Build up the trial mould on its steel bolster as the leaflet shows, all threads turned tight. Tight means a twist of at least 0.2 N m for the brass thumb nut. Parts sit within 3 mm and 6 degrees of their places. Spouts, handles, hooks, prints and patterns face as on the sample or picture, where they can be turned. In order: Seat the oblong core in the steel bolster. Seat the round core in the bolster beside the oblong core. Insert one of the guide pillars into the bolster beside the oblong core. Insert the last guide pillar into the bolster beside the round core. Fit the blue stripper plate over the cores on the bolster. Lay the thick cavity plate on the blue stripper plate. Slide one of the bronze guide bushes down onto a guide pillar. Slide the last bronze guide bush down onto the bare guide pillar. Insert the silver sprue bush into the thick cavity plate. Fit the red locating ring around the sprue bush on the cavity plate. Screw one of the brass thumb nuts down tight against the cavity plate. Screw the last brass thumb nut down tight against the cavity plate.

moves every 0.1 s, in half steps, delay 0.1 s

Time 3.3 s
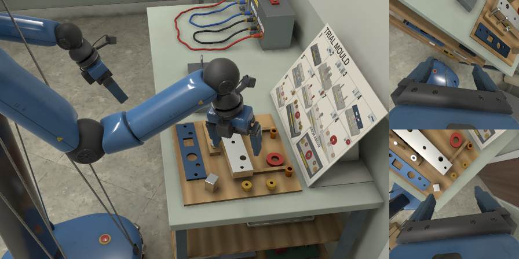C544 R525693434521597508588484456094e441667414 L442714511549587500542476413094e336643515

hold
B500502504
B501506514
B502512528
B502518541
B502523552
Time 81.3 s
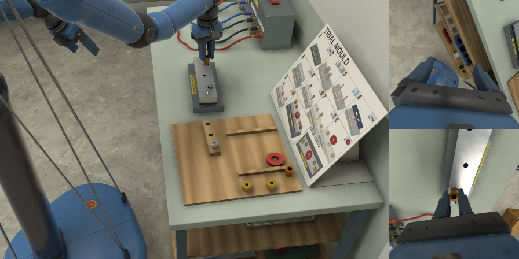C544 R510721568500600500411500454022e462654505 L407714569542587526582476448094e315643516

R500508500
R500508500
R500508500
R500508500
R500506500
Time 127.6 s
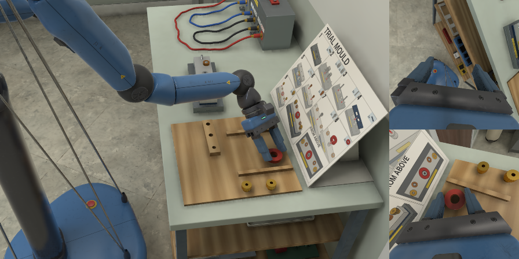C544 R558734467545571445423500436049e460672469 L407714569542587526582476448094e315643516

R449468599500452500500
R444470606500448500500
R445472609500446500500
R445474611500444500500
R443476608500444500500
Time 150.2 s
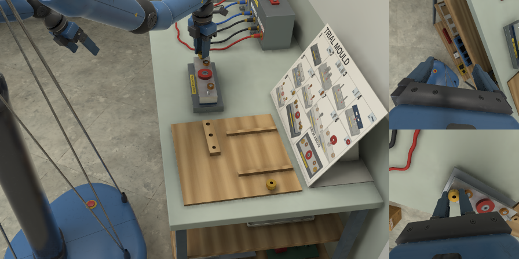C544 R507723576500600500569500428026e462648512 L407714569542587526582476448094e315643516

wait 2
R500500500500546500500
R500500500500592500500
R500500500500608500500
R500500500500610500500
R500500500500610500500
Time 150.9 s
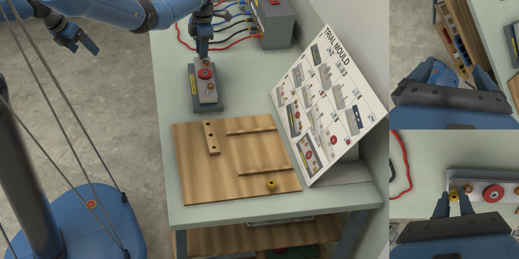C544 R507723576500600500521500402026e463647512 L407714569542587526582476448094e315643516

R500500500500610500500
R500500500500610500500
R500500500500610500500
R500500500500610500500
R500500500500612500500
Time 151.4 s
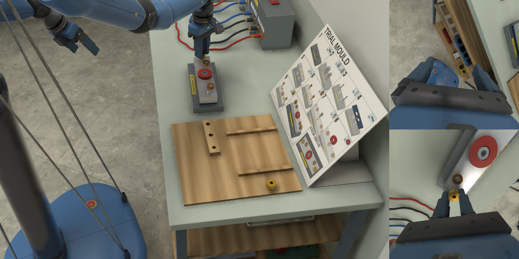C544 R507723576500600500419500441026e463647512 L407714569542587526582476448094e315643516

R500500500500610500500
R500500500500610500500
R500500500500610500500
R500500500500610500500
R500500500500610500500
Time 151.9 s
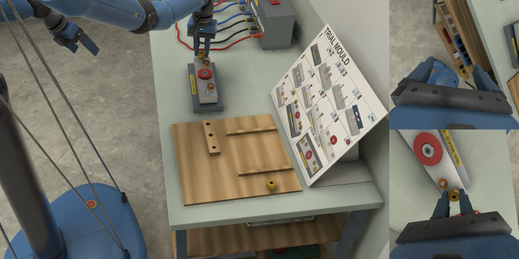C544 R507723576500600500405500531026e463648512 L407714569542587526582476448094e315643516

R500500500500610500500
R500498500500610500500
R500498500500610500500
R500498500500610500500
R500498500500610500500
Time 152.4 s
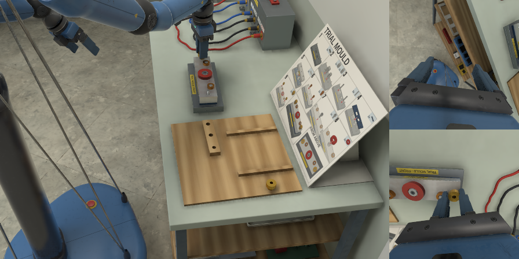C544 R506723576500600500479500598026e462648511 L407714569542587526582476448094e315643516

R500498500500610500500
R500498500500610500500
R500498500500610500500
R500498500500610500500
R500498498500610500500
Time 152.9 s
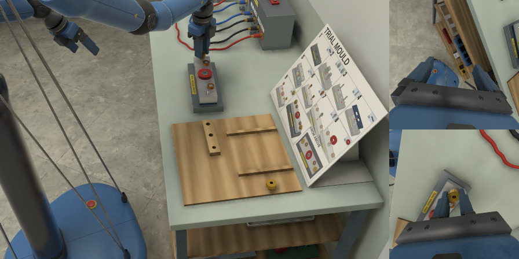C544 R507723576500600500574500567026e462648511 L407714569542587526582476448094e315643516

R500498498500610500510
R500498498500612502500
R500498500500596502500
R500498500500518500500
R500498498500434500500
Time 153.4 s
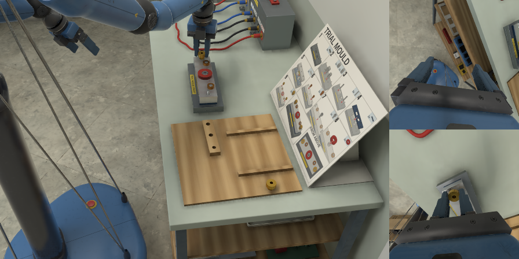C544 R507723576500600500596500474033e463648512 L407714569542587526582476448094e315643516

R498500498500396500500
R500500500500390500500
R500500500500390500500
R500500500500390500500
R500500500500390500500
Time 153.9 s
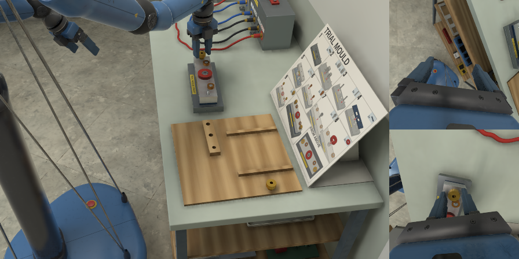C544 R507723576500600500583500555036e462648512 L407714569542587526582476448094e315643516

R500500500500390500500
R500500500500390500500
R498500500500390500500
R500500500500390500500
R500500500500390500500
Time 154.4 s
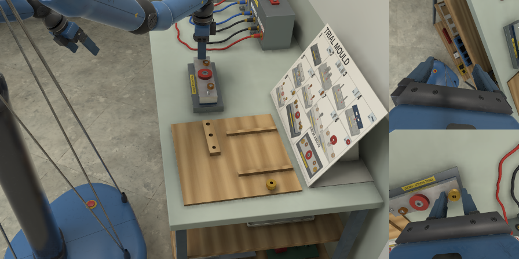C544 R507723576500600500494500600036e462648512 L407714569542587526582476448094e315643516

R500498500500390500500
R500500500500390500500
R500500500500390500500
R500500500500390500500
R500500500500390500500
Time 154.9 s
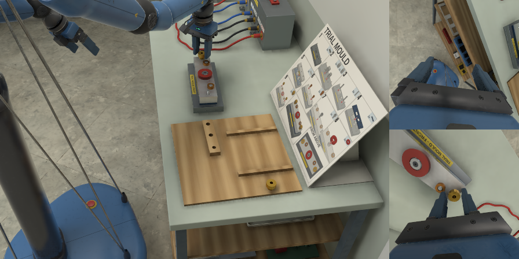C544 R507723576500600500411500545036e463648512 L407714569542587526582476448094e315643516

R500500500500390500500
R500498500500390500500
R500498500500390500500
R500500500500390500500
R498500498500390500500
